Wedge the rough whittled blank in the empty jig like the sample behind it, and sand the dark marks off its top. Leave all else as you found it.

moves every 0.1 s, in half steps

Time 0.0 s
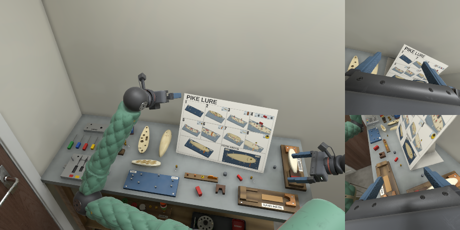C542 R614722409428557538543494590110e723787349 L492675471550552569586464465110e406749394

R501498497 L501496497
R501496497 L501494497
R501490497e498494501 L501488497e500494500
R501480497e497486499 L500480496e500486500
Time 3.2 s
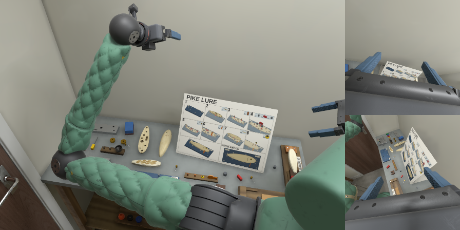C542 R613657410428558538543494590110e723723351 L492610471550552569586464465110e405685394

R503456497e496462502 L503454497e500458500
R501458497e496462502 L500458496e500460500
R500458496e496464502 L500458496e500462500
R500460496e497466499 L500460496e502464499
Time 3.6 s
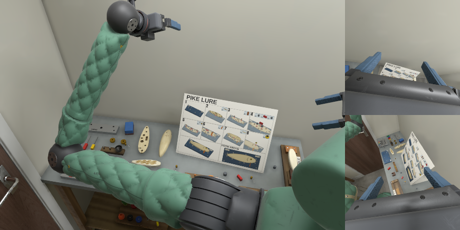C542 R614648409428557538543494590110e723714350 L492601471550552569586464465110e405676394

R501464497e496468495 L503464497e503468501
R503472497e496476495 L503470497e504476500
R502482495e497486497 L502480495e503484501
R501490497e496494502 L500488496
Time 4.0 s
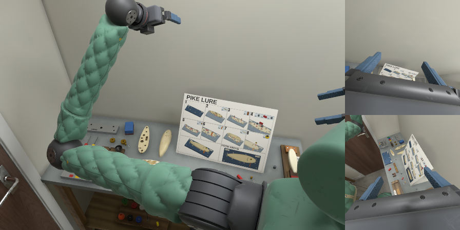C542 R614644409428557538543494590110e723709349 L492597471550552569586464465110e406671394

hold
hold
hold
R502494495 L502494495
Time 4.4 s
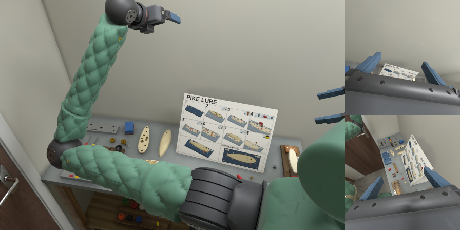C542 R613643410428557538543494590110e723708349 L492597472550552569586464465110e406671394

hold
B496500503
B485498511
B470496522
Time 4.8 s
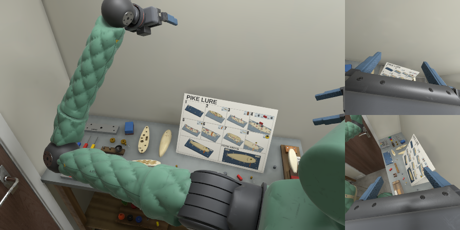C542 R610644408427558536541494591110e721708349 L487597467548553570587464467110e404671389

R496492484 B456495531
B449494537
B447493538
B453494534
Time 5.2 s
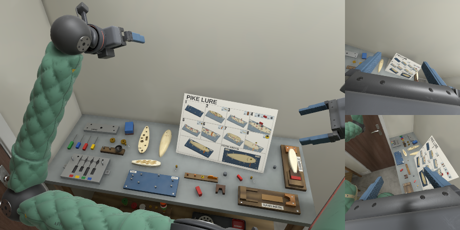C542 R590642386423558529530493595110e709708345 L461595431541551576590464476110e389671351

B462495528
B477497518
hold
hold
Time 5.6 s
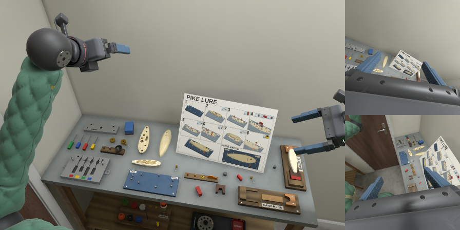C542 R585643382422557525527494596110e703709341 L454596422537552577591464480110e382669330

hold
hold
hold
hold
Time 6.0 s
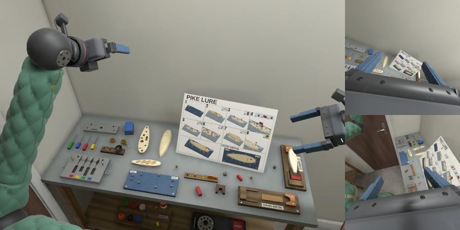C542 R584643382422558525526494596110e703708342 L454596421537552577591464480110e383671330

hold
hold
hold
hold
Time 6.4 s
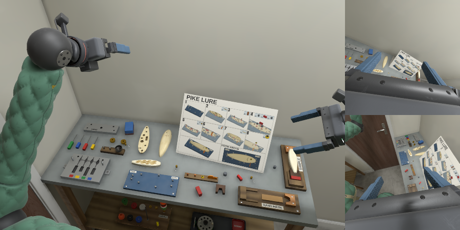C542 R584643382422557525526494596110e703708341 L454597422537552577591464480110e382671330

R496502500500502500460
R486510504500506500460
R472522512500512500460
R460534524500516500460 L502496495
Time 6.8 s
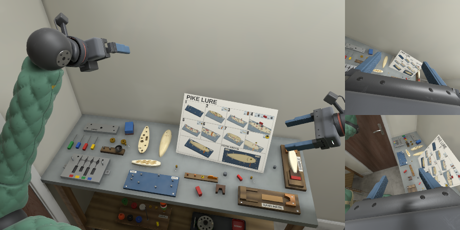C542 R580647385424558530533494594074e701709342 L454596421537552577591464480110e383671330

R447544533499520498476
R438554539499524498500
R433558542500524500500
R431560542498522501500e432542514
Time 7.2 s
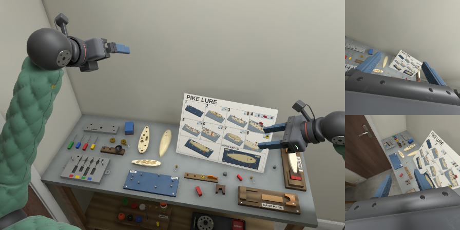C542 R565660394430559541548495588061e691715346 L454597422537552577591464480110e383671330

R431560542497520499500e428540515
R432560540499518498500
R432558540500516500500
R430560541500514500500
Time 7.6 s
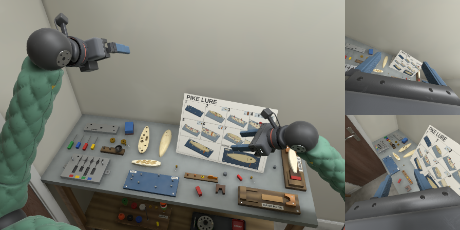C542 R550674404436560549559496581061e676723348 L454596422537552577591464480110e382670330

R432560540500512500500
R428560539498508501500
R430558539497506499500
R430560539
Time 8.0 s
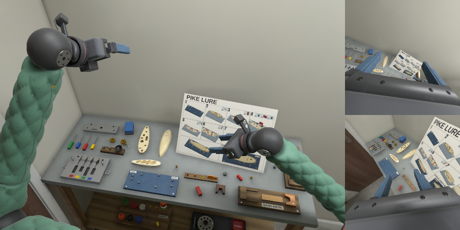C542 R534688413440561552563497577061e663728350 L454596422537552577591464480110e382670330

R431558538500500500500
R431558538498496501500
R427560538498494501500
R429558537500492500500
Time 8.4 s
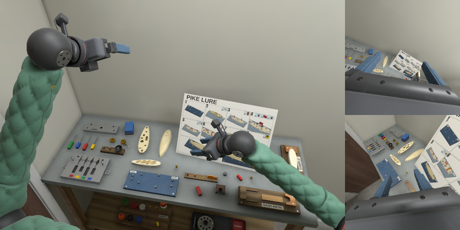C542 R517702422438562549561498580061e652731351 L454596422537552577591464480110e382670330

R429558537499488498500
R429558537497486499500e443500513
R429558537498484501500
R428558535498480501500
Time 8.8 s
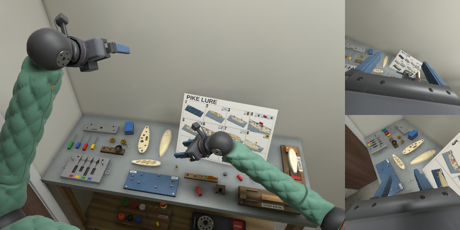C542 R501715431434563540551499586061e641732353 L454596422537552577591464480110e382670330

R428558535500476500500
R430556534500476500500
R427558533498474501500
R426558536498470501500
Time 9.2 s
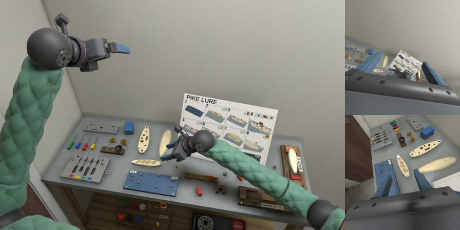C542 R484729439427564526533499594061e630727358 L454596422537552577591464480110e382670330

R429556532499470498500e418468526
R434556528499470498500
R446552521500476500500
R461548516500486500500
